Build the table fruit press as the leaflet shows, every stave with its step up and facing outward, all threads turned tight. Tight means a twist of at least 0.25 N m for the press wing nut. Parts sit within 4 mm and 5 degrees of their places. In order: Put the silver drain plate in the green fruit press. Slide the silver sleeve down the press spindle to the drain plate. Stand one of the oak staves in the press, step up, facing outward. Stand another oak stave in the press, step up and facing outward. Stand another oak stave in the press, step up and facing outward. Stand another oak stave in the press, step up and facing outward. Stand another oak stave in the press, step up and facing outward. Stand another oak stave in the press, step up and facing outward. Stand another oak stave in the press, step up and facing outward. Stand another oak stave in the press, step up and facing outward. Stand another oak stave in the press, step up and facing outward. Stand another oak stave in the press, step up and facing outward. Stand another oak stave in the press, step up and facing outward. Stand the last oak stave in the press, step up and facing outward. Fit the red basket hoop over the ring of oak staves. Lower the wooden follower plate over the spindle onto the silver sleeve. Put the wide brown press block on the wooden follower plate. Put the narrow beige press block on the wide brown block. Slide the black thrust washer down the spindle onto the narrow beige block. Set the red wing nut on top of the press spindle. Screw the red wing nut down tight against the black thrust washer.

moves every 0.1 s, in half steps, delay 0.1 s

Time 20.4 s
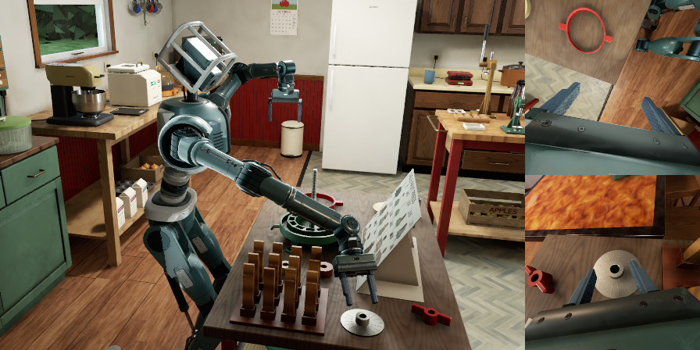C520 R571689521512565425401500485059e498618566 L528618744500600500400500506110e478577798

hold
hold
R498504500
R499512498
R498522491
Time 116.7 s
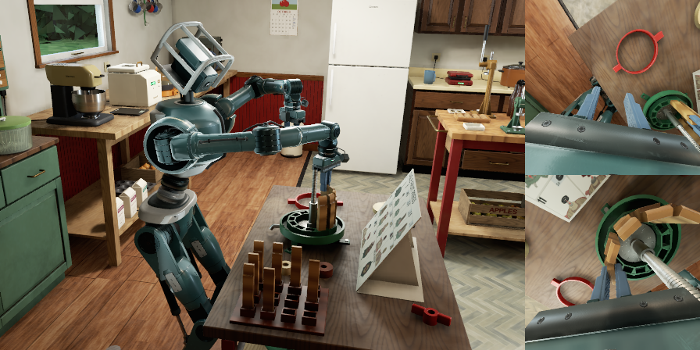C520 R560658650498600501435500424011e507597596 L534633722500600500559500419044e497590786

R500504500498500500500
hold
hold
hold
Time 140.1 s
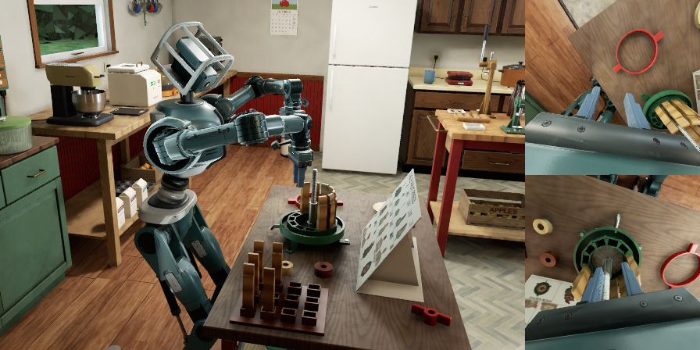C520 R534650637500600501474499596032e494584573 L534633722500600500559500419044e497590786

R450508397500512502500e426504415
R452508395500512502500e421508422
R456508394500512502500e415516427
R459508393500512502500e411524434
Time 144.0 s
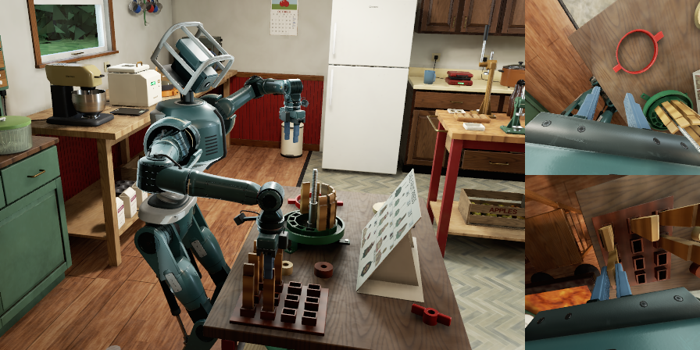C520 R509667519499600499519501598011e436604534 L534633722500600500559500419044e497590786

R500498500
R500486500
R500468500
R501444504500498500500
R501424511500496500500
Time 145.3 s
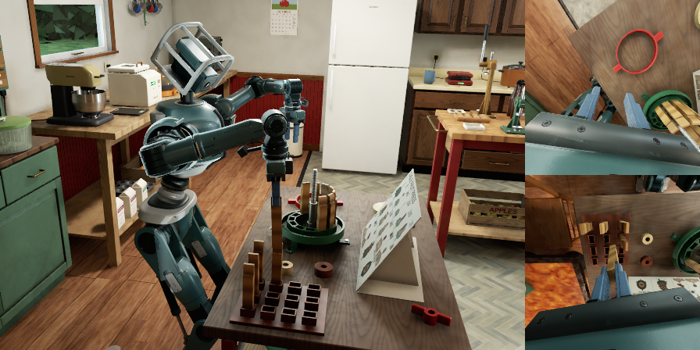C520 R513626542503600499499501600011e439593536 L534633722500600500559500419044e497590786

R518484608501474496500e528472511
R521506615501472494500
R521518615503472495500
R521526615503472495500
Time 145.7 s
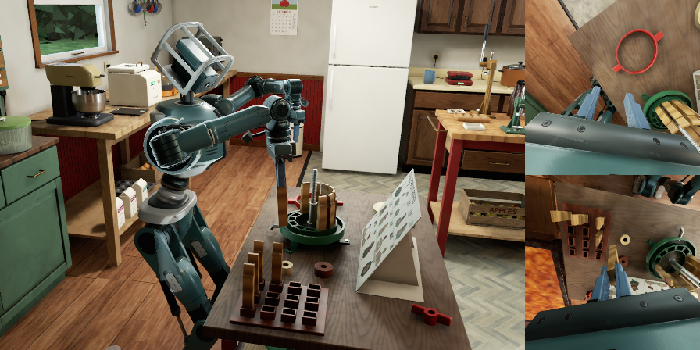C520 R517622568507600500478501597011e445588538 L534633722500600500559500419044e497590786

R521528615503474495500
R520528616503474495500e554478524
R520528616503472495500e561476530
R520528616503472495500e565480535
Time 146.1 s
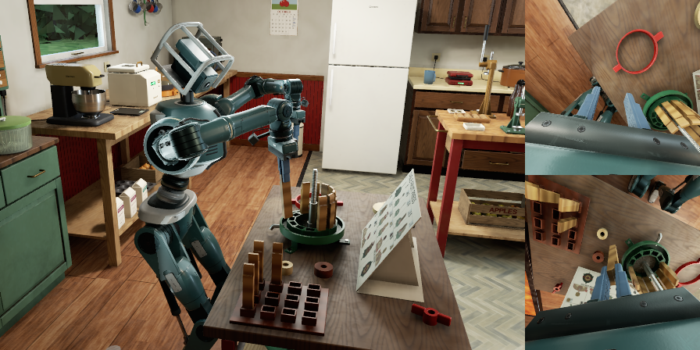C520 R521628593510599504458501591011e456584542 L534633722500600500559500419044e497590786

R521530615503472495500e568482542
R521532615503472495500
R519536612505474495500
R520542608505474495500
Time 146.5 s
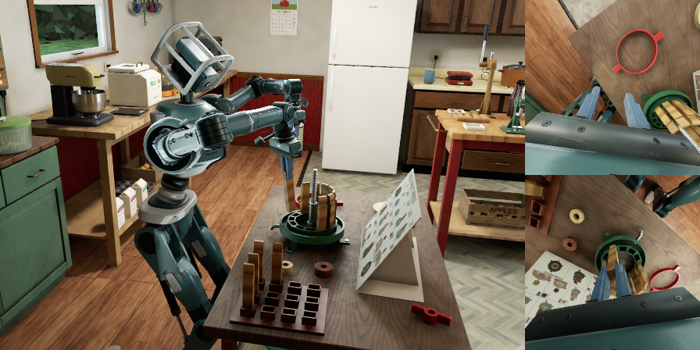C520 R525635618512599508440501580011e472580551 L534633722500600500559500419044e497590786

R519546604503476495500
R517546595503478497500
R515536570505484497500e544508546
R512524544503490497500
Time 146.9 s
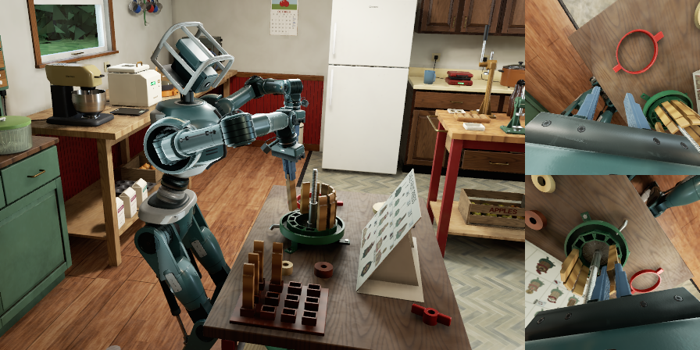C520 R529645640512598513427500568011e487582564 L534633722500600500559500419044e497590786

R505510520502494499500
hold
hold
R500500500
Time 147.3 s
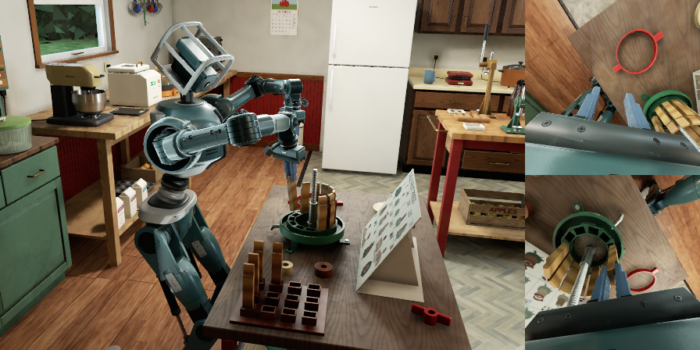C520 R530647644513598515425499566011e491582568 L534633722500600500559500419044e497590786

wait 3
R502504499
R507506498
R511512497500500502500
R513516497
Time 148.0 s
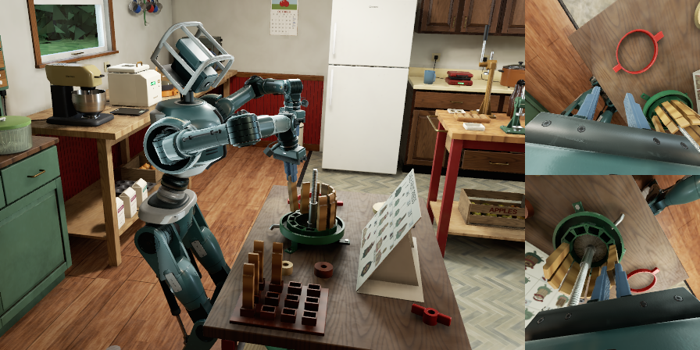C520 R530647644513598515425499566011e491583568 L534633722500600500559500419044e497590786

R509516498
R502512499500502500500
R499508498
R499506498500500502500
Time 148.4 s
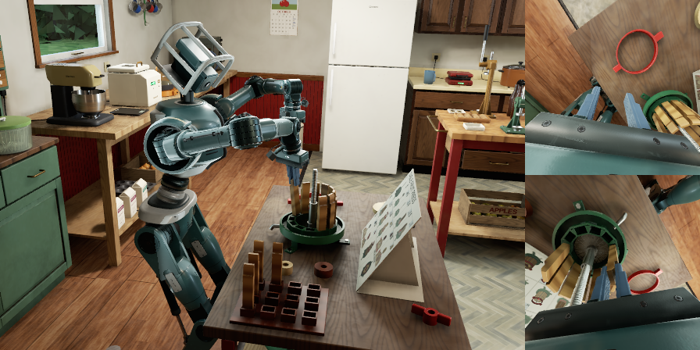C520 R532651644512598515425499566011e492585568 L534633722500600500559500419044e497590786

R502504500497500503500
R505504505492500506500
R508506510487500509500
R511506513485500511500
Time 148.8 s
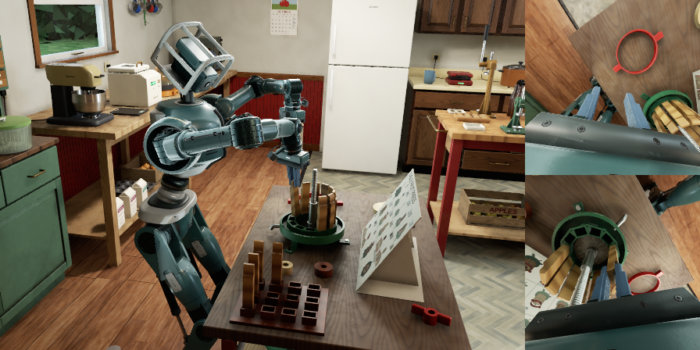C520 R532652644509599513425498566011e493585570 L534633722500600500559500419044e497590786

R512508511487500511500
R512510511487500509500
R510512509490500506500
R507514506493500504500
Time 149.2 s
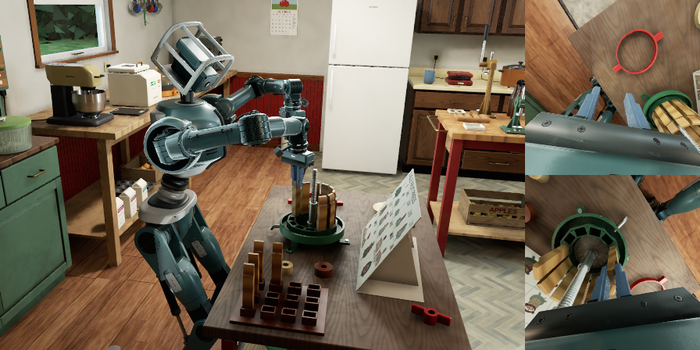C520 R535653647501600503425498566011e499585580 L534633722500600500559500419044e497590786

R505516503
R504518501
R502516500
R502512500
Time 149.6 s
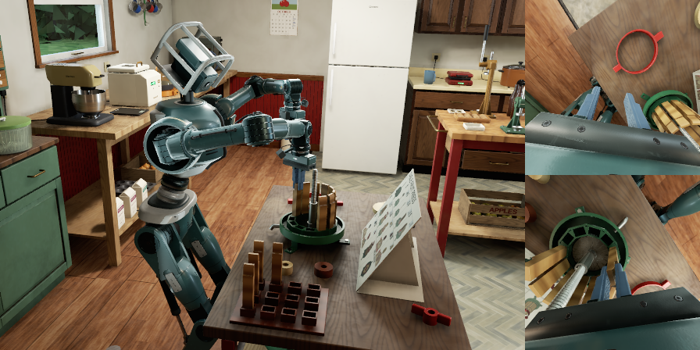C520 R536657648498600500425498566011e501587583 L534633722500600500559500419044e497590786

hold
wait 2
R500500500500500500500
hold
hold
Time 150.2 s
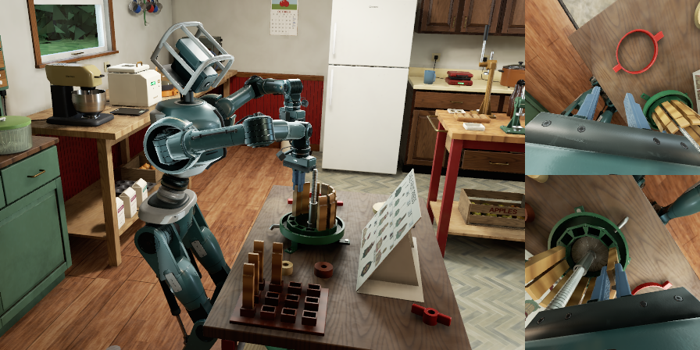C520 R536658648498600500425498566011e501587583 L534633722500600500559500419044e497590786

hold
R500500500500500500521
hold
hold
hold
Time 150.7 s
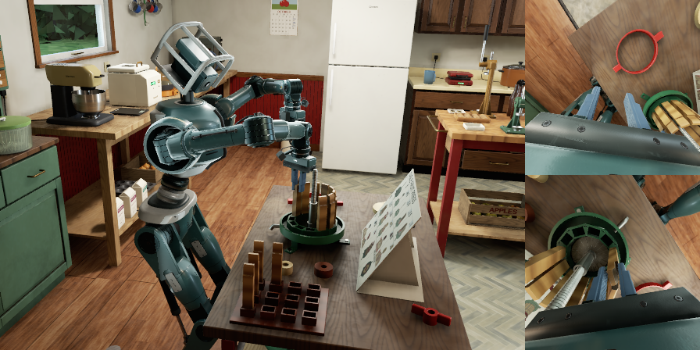C520 R536658648498600500425499566025e501587583 L534633722500600500559500419044e497590786

hold
hold
R500498500
R500490498
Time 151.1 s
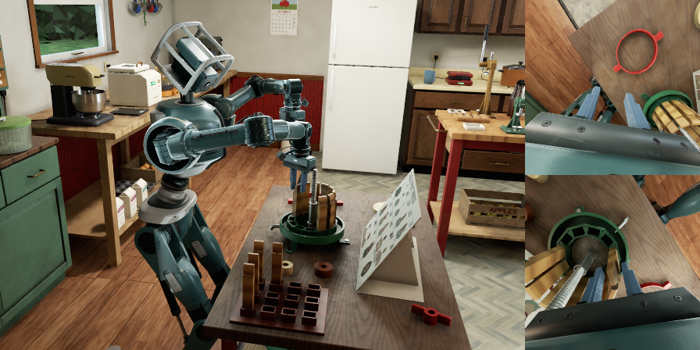C520 R536658648498600500425499566032e501587583 L534633722500600500559500419044e497590786

R501478496
R499466489500502498500
R492462473500506498500
R483470444500512500500
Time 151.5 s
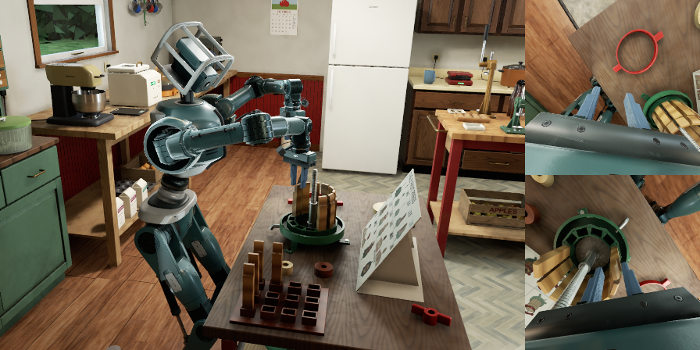C520 R535653646499600500426499567032e500585582 L534633722500600500559500419044e497590786

R478484416500518500500
R473496396500522500500
R471502387502524500500
R469504385502524500500e426506415
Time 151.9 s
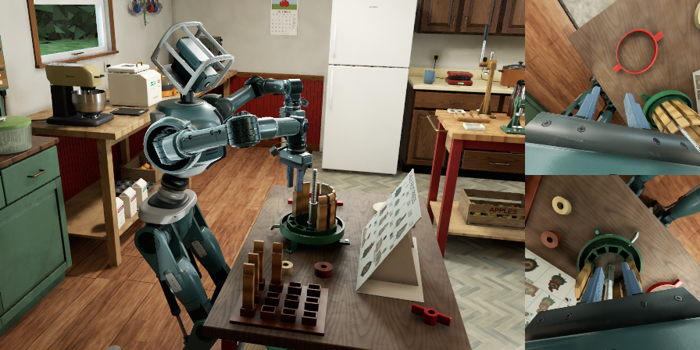C520 R530650627499600500436499577032e490583567 L534633722500600500559500419044e497590786

R470506383500524502500e422506425
R471504385498524501500
R471504385498526500500
R470504383500526500500
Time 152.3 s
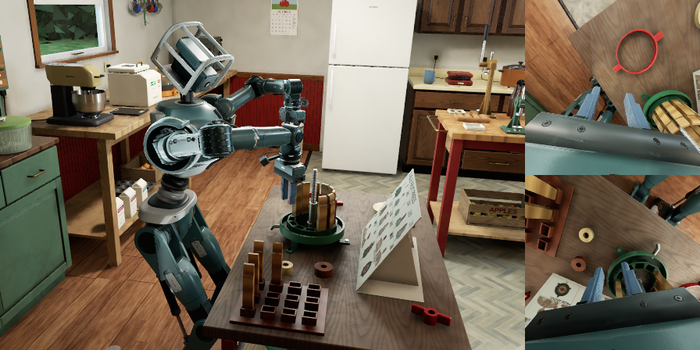C520 R524650601499600500451499587032e473586550 L534633722500600500559500419044e497590787

R470506383500524500500
R471506385500524500500
R471504385498524500500e419526469
R472504384498524501500e427524478
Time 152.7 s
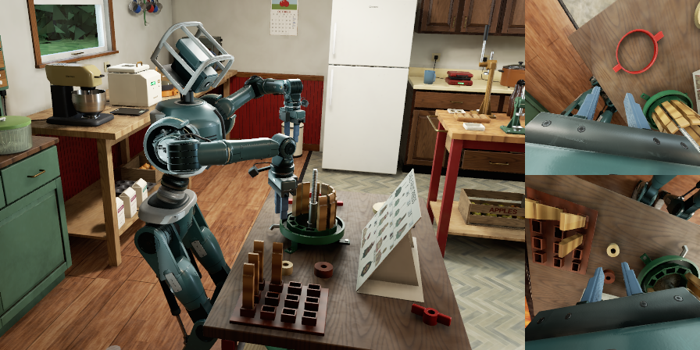C520 R517652576500600501469499595032e454593539 L534633722500600500559500419044e497590787

R472504384500524502500e432526483
R471504385500524500500e437526488
R469506385498524500500
R471504385498524500500
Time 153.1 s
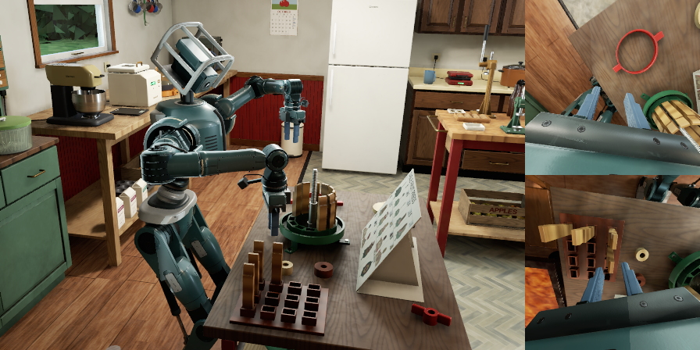C520 R511652550500600501487499599032e438598535 L534633722500600500559500419044e497590786

R472504384498524500500
R470504381498524501500
R472504384498524501500
R472504390498524500500
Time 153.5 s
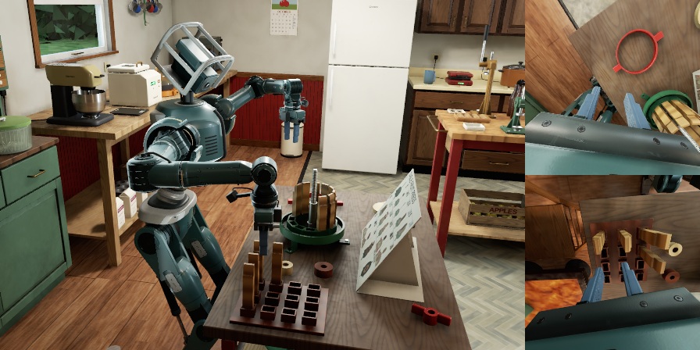C520 R504653525500600500506500600032e430603534 L534633722500600500559500419044e497590786

R477504403498520500500
R482502432498514500500
R492502459498508500500
R499500481498504500500
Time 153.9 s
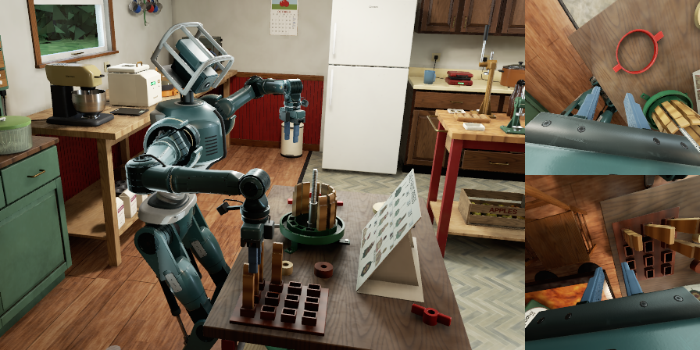C520 R500654507500600500519500598032e429604534 L534633722500600500559500419044e497590786

hold
hold
hold
hold
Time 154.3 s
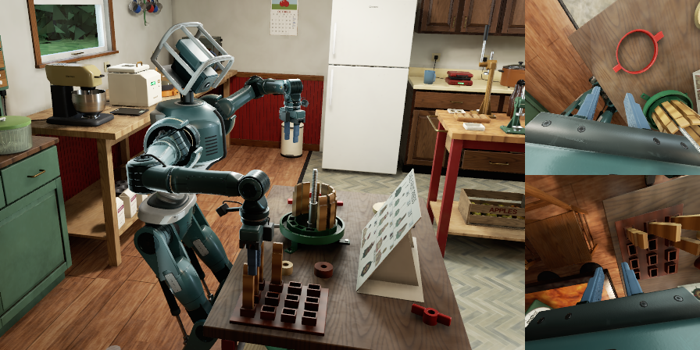C520 R500654505500600500520500598032e429604534 L534633722500600500559500419044e497590786

B500501500
B498505500
B496512501
B494520501
B492526502
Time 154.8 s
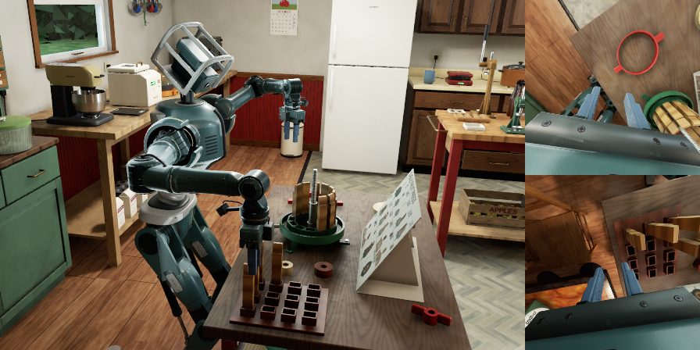C520 R500654508500600500520500598032e429604536 L534633724500600500559500419044e496590789

R500498502 B490530502
B489532502
B490533502
B490532502
